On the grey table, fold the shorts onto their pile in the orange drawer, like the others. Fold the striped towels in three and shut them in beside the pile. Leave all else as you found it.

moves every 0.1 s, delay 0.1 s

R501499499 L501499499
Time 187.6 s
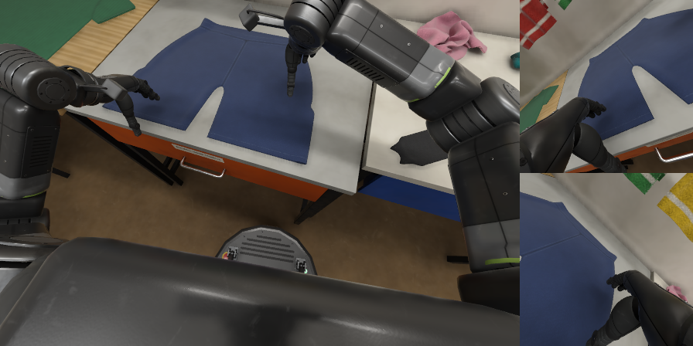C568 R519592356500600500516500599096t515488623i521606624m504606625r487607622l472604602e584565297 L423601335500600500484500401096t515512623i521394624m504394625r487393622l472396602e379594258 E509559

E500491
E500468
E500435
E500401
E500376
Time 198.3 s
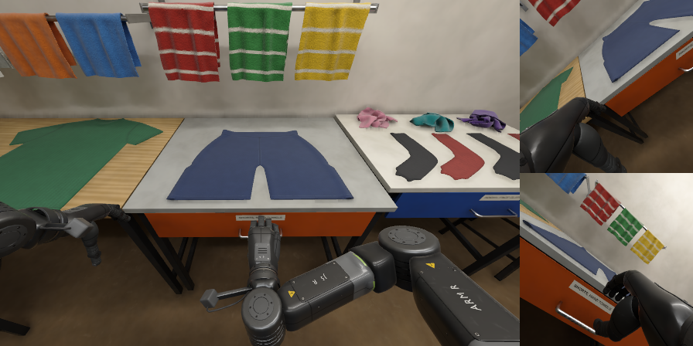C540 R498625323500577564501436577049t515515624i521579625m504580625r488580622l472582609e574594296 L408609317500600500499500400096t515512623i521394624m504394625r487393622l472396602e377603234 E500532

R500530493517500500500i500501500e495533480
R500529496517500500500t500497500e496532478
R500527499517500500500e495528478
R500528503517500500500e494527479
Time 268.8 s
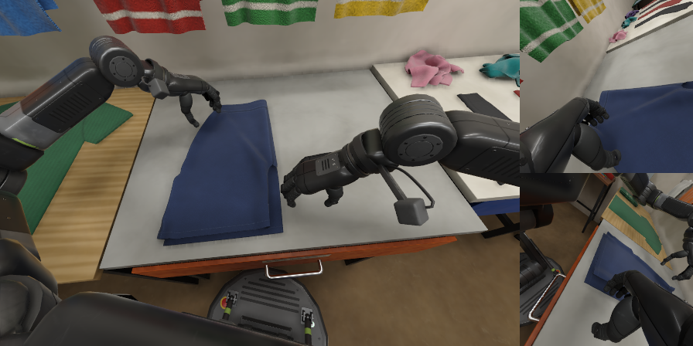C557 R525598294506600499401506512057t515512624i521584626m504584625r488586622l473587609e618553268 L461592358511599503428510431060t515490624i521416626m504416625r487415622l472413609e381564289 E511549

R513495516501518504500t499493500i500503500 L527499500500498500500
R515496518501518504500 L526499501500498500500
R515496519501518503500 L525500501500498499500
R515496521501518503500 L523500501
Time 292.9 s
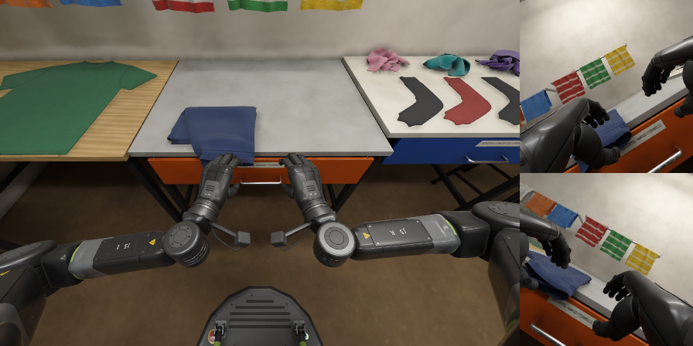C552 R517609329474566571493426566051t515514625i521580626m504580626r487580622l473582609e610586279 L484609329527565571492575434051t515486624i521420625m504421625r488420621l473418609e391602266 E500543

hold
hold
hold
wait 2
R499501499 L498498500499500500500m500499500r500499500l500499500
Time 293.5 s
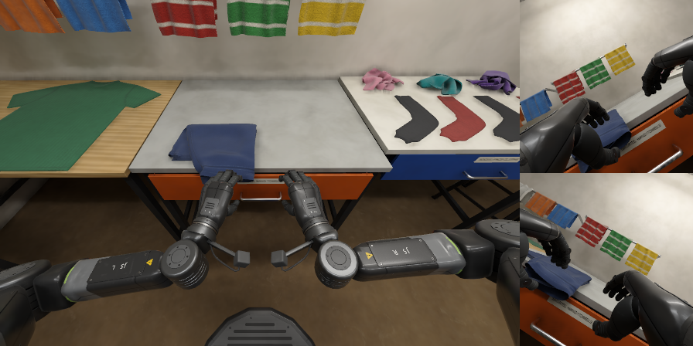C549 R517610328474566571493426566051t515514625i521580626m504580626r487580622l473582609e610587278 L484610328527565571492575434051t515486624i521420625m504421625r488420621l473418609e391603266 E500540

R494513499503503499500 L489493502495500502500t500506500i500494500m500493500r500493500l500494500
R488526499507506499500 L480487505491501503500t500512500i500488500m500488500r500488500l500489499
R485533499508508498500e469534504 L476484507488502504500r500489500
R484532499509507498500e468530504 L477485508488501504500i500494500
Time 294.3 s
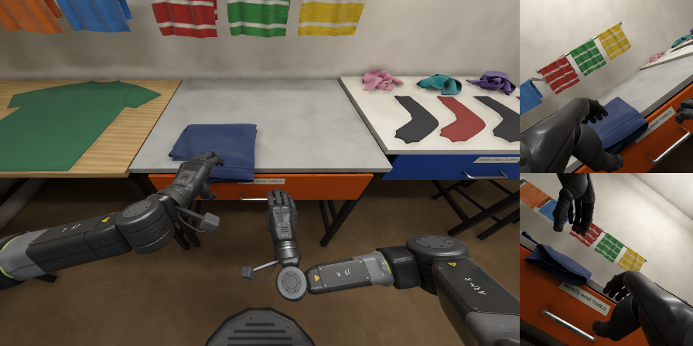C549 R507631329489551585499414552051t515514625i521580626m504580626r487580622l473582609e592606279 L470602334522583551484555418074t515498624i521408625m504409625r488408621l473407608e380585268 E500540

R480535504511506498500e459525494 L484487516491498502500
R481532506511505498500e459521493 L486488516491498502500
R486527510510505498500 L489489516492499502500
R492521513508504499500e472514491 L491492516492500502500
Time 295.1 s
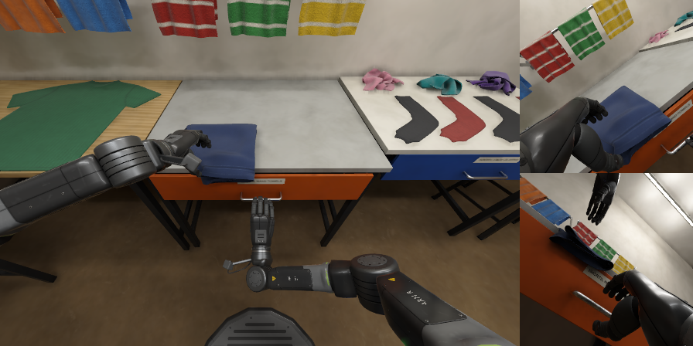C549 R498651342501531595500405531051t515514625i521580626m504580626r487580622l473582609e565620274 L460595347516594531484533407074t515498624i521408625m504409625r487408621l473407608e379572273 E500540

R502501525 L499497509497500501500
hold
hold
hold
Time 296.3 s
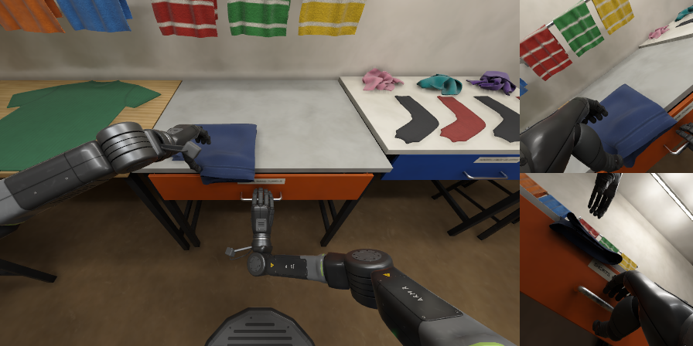C549 R498652350501532595500405532051t515514625i521580626m504580626r487580622l473582609e562619277 L459595350515595527484530406074t515498624i521408625m504409625r487408621l473407608e380571275 E500540

Rt500505500i500495500m500494500r500495500l500494500
Rt500505500i500494500m500494500r500495500l500494500
Rt500505500i500494500m500494500r500495500l500495500
Rt500505500i500494500m500494500r500495500l500495500
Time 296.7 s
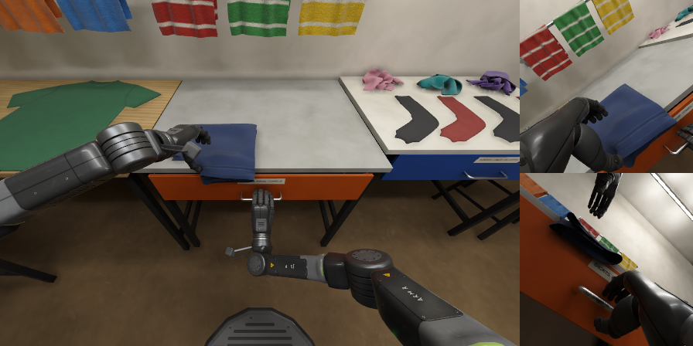C549 R498652350501532595500405532036t515520625i521572626m504571626r487573622l473573609e562619277 L459595350515595527484530406074t515498624i521408625m504409625r487408621l473407608e380571275 E500540

Rt500506500i500494500m500494500r500495500l500495500
Rt500506500i500494500m500494500r500495500l500495500
Rt500506500i500494500m500494500r500495500l500495500
Rt500506500i500494500m500494500r500495500l500496500
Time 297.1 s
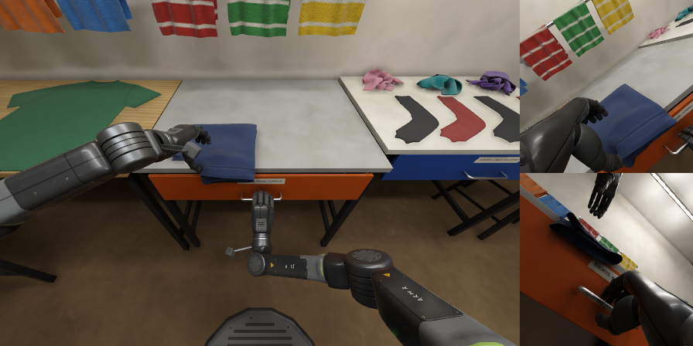C549 R498652350501532595500405532020t515528625i521563626m504563626r487565622l473566609e562619277 L459595350515595527484530406074t515498624i521408625m504409625r487408621l473407608e380571275 E500540

Rt500506500i500494500m500494500r500495500l500496500
Rt500506500i500494500m500494500r500495500l500496500
Rt500506499i500494499m500494499r500495500l500496500
Rt500507499i500493499m500494499r500495500l500496500
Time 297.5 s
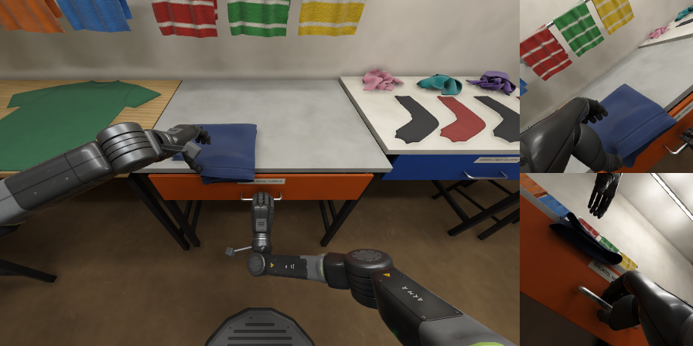C549 R498652350501532595500405532007t515534625i521557626m504556626r487560622l473562609e562619277 L459595350515595527484530406074t515498624i521408625m504409625r487408621l473407608e380571275 E500540

Ri500494500r500495500l500496500
Rt500507498i500497499m500498499r500492500l500493500
Rt502522491i499489495m500495497r501496499l500493500
R500499499t505535481i499482490m500492495r501494497
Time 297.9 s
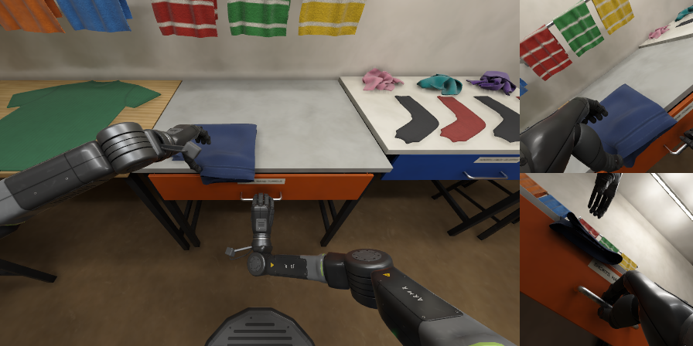C549 R498652350501532595500405532000t515537625i521553626m504552625r487555623l473555609e562619277 L459595350515595527484530406074t515498624i521408625m504409625r487408621l473407608e380571275 E500540

Rt505537479i499482490m501491495r501492497l501498499
Rt505536479i500481490m501491495r501494497l501496499
Rt505535480i502482491m501493497r501495498
Rt505534481m500495498r501496498l501494498
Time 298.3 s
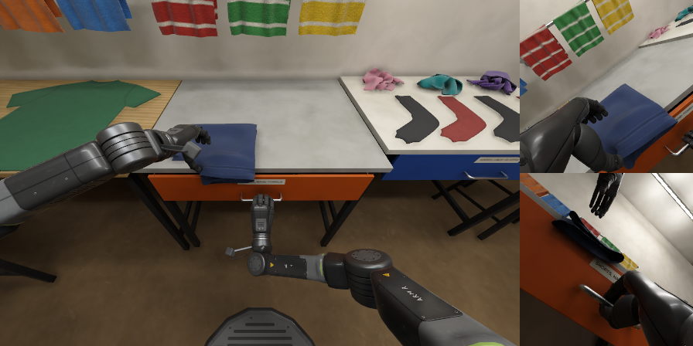C549 R498653350501532595499405532000t515541623i520550624m505548623r488552621l472557610e561619276 L459595350515595527484530406074t515498624i521408625m504409625r487408621l473407608e380571275 E500540

Ri499483492m500496498l502493498
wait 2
R500497493
R500498487
R500498482
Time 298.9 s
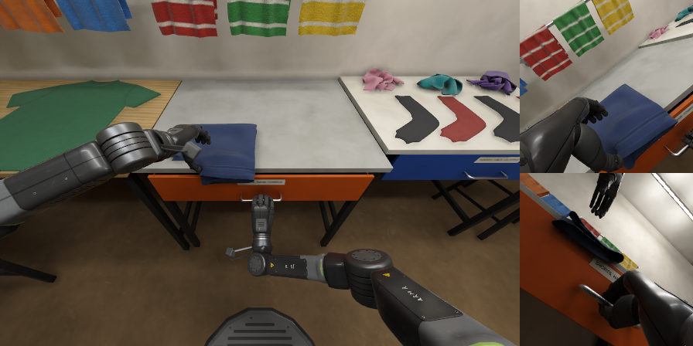C549 R498653349501532595499405532000t516541623i521550624m505548623r488551621l473556610e562619276 L459595350515595527484530406074t515498624i521408625m504409625r487408621l473407608e380571274 E500540

R500498480
R500498477
R500498474
R500498471m500497499l502492497e505504493
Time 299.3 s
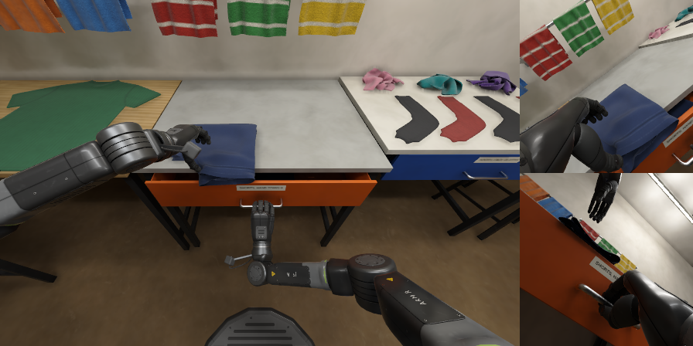C549 R498653342501532595499405532000t516541623i521550624m505548623r488551621l472556610e564620274 L459595350515595527484530406074t515498624i521408625m504409625r487408621l473407608e380571275 E500540

R500498469e505505492
R500498468e506510484
R500498467e507512479
R500498467m500493496l503493497e506512478
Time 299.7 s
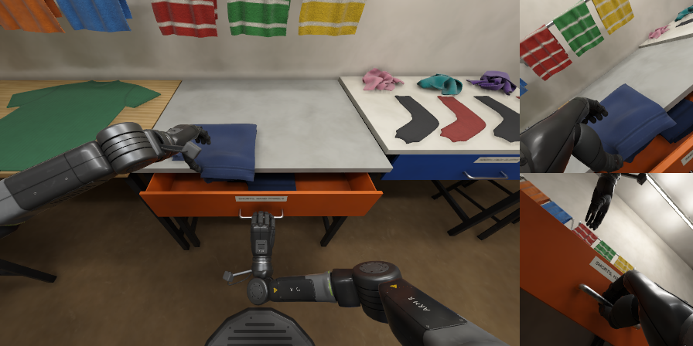C549 R498653331501532595499405532000t516541623i521550624m504548624r488551621l472556610e567623270 L459595350515595527484530406074t515498624i521408625m504409625r487408621l473407608e380571275 E500540

R500498467e505512477
R500498468m501494496e504510479
R500498468i498482491l503494498e502508483
R499498468m502495497e502507483
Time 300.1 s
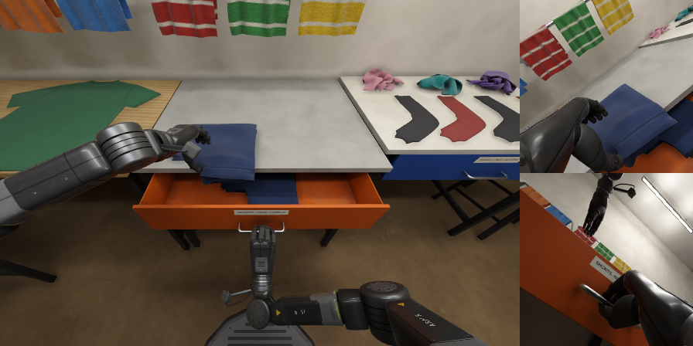C549 R498653318501532595499405532000t515541623i521550624m503546623r488551621l473556609e569627261 L459595350515595527484530406074t515498624i521408625m504409625r487408621l473407608e380571275 E500540

R499498467l502494498e503509476
R500498467l502494498e503509475
R500498467t504534482r500497499e502509474
R499498467e502508473 L501499499
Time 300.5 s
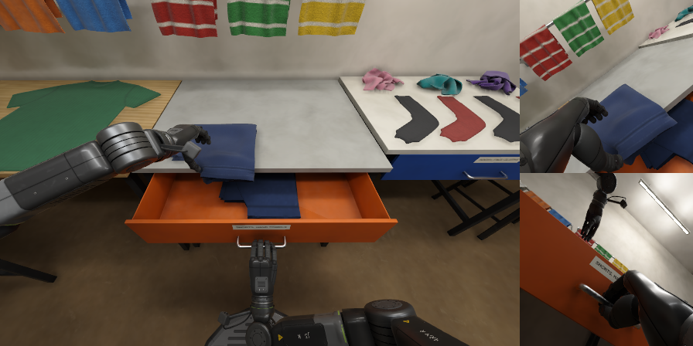C549 R498653306501532595499405532000t516541623i521550624m505546623r488551621l473557610e571630253 L459595350515595527484530406074t515498624i521408625m504409625r487408621l473407608e380571275 E500540

R499498467e502508470
R499498467e501506469
R499498467r501496498e500505472
R500498467m500494496e500504470
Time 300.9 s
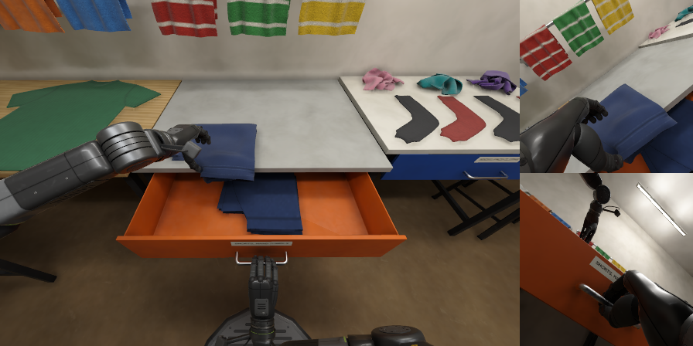C549 R498653294501532595499405532000t515542623i521550624m505546623r487551621l473557610e572633241 L459595350515595527484530406074t515498624i521408625m504409625r487408621l473407608e380571275 E500540

R499498467e500504471
R499498467e499502475
R499498469r500497499e499501477
R499498479e499501483
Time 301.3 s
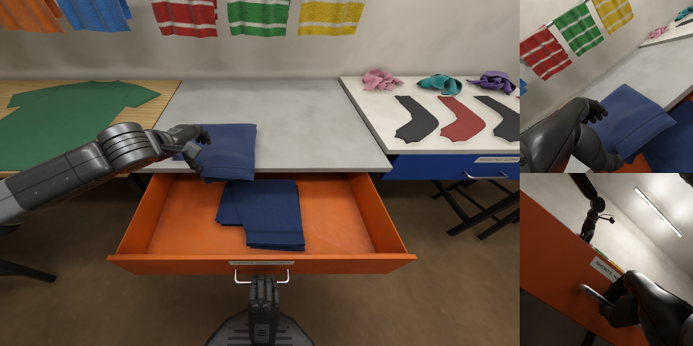C549 R498653281501532595499405532000t515542623i521550624m505546623r488551621l473557610e572635231 L459595350515595527484530406074t515498624i521408625m504409625r487408621l473407608e380571275 E500540

R499498490
Rr501497499
hold
Ri498483491
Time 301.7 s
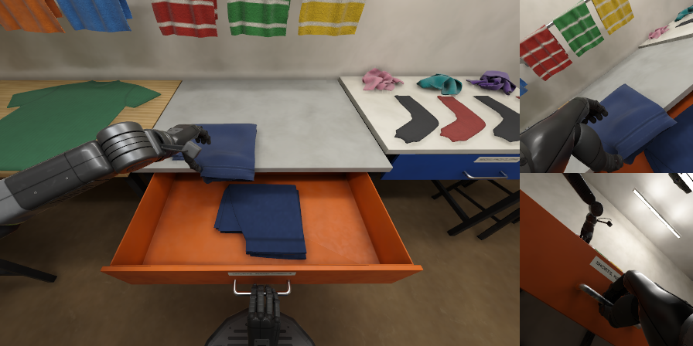C549 R498653276501532595499405532000t515542623i521550624m505546623r487550621l473557609e572635227 L459595350515595527484530406074t515498624i521408625m504409625r487408621l473407608e380571275 E500540

R500498497l503493497
R499498493
R499498489t505533482
R499498488i497484492l502494498e499500489
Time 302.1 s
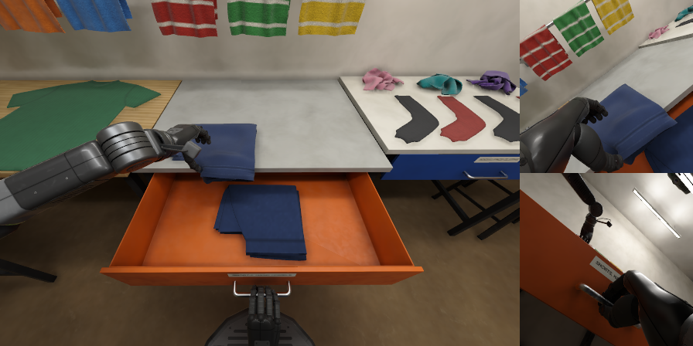C549 R498653275501532595500405532000t515542623i522549624m505546623r488550621l473557609e572635226 L459595350515595527484530406074t515498624i521408625m504409625r487408621l473407608e380571275 E500540

R499498491e499499489
hold
Rl503494498
hold
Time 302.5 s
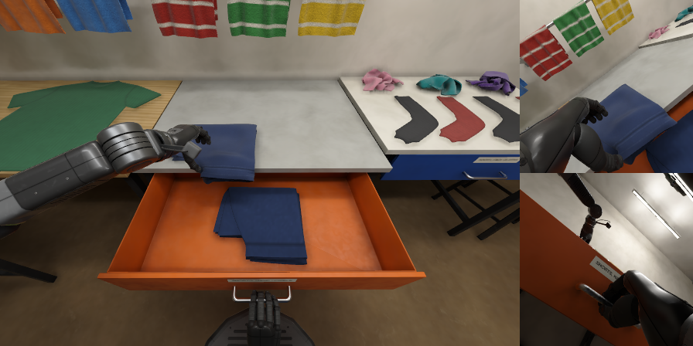C549 R498653273501532595499405532000t515542623i522550624m505546623r488550621l473557609e572635223 L459595351515595527484530406074t515498624i521408625m504409625r487408621l473407608e380571275 E500540

R499498498
hold
R499498494r500497498l502495498
R499498491
R499498489
R499498489
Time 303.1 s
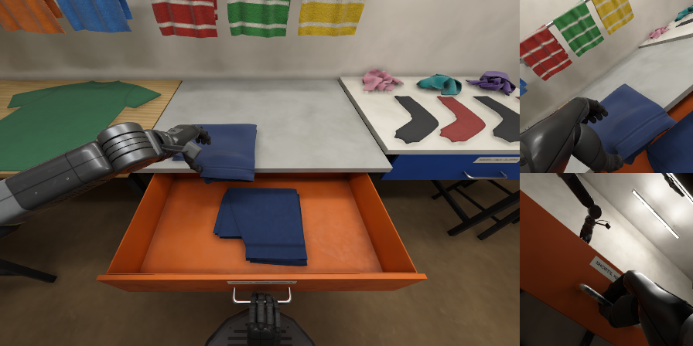C549 R498653271501532595500405532000t515542623i522550624m505546623r488550621l473557609e572635222 L459595351515595527484530406074t515498624i521408625m504409625r487408621l473407608e380571275 E500540

hold
Ri497483491
hold
hold
R499498494
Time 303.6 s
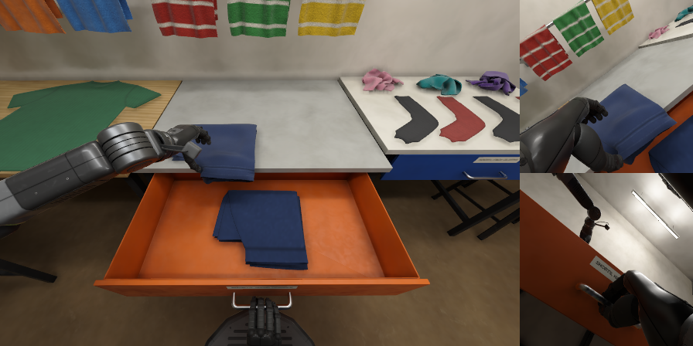C549 R498653269501532595500405532000t516542623i522549624m505546622r488550621l473557609e572635221 L459595351515595527484530406074t515498624i521408625m504409625r487408621l473407608e380571275 E500540

R499498490e499500489
R499498488t505532483e499499485
R499498489e499499486
Re499499491
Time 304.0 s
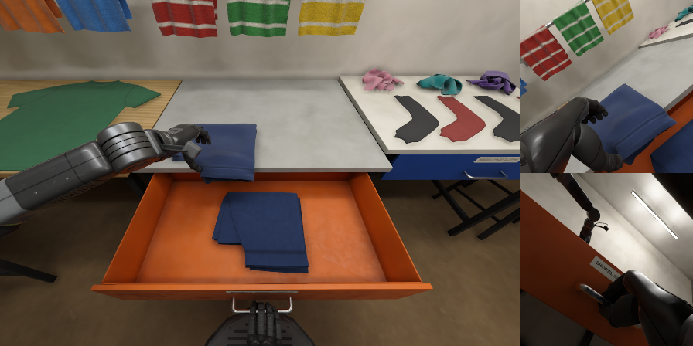C549 R498653266501532595500405532000t516542623i522549624m505546622r488550621l473557609e572634218 L459595350515595527484530406074t515498624i521408625m504409625r487408621l473407608e380571275 E500540

R499498496m500495497l503495498
hold
hold
R499498495
R499498491l502496498
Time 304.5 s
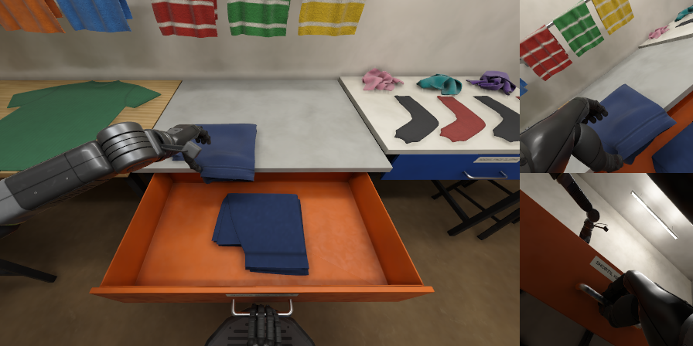C549 R498653265501532595500405532000t516542623i522549624m505546622r488550621l474557609e572634216 L459595350515595527484530406074t515498624i521408625m504409625r487408621l473407608e380571275 E500540

R499498488
R499498489
R499498493t506532483
Rl502496499
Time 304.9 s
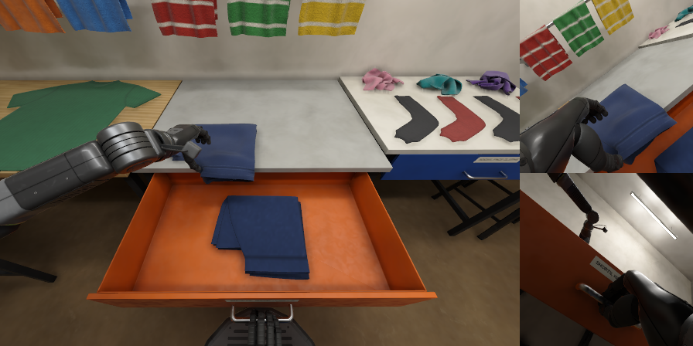C549 R498653262501532595500405532000t516542623i522549624m505546622r488550621l474557608e572634214 L459595351515595527484530406074t515498624i521408625m504409625r487408621l473407608e380571275 E500540

hold
R499498498i497483491
hold
R499498496
R500498492e499499492
R500498489e499498487
R500498488e499497486
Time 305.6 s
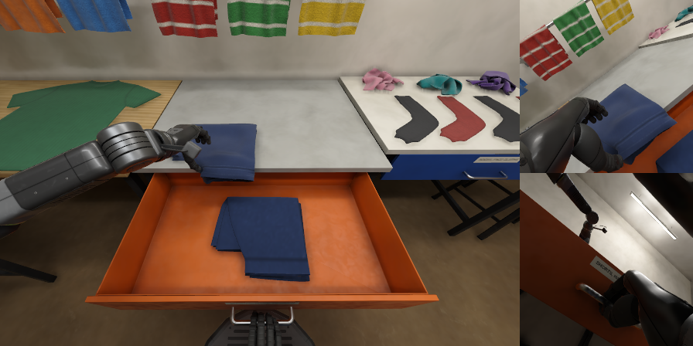C549 R498653261501532595500405532000t515542623i520550624m505546622r488550621l474558608e571634213 L459595350515595527484530406074t515498624i521408625m504409625r487408621l473407608e380571275 E500540

R500498487l501495498e499497487
Rt505535480i499481491l499500500
Ri499481490
Ri499480490
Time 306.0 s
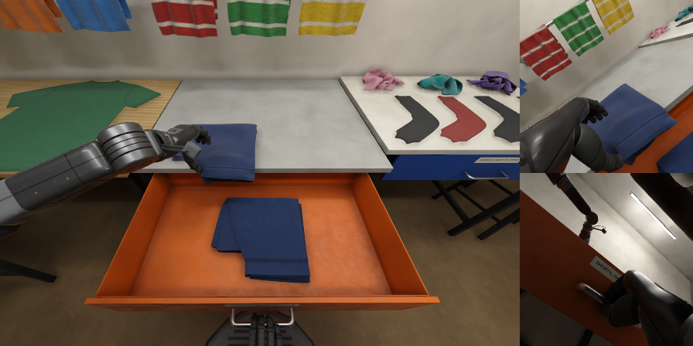C549 R498653260501532595500405532000t515543623i520551625m505547623r487551621l473559609e571633209 L459595350515595527484529406074t515498624i521408625m504409625r487408621l473407608e380571275 E500540

hold
R500497489t504526486i499484493m500495497r501496498
R500497494t501509496i500495498m500498499r500499499l500499500
R499497499t500499500i499500500m500501500r500501500l500501500
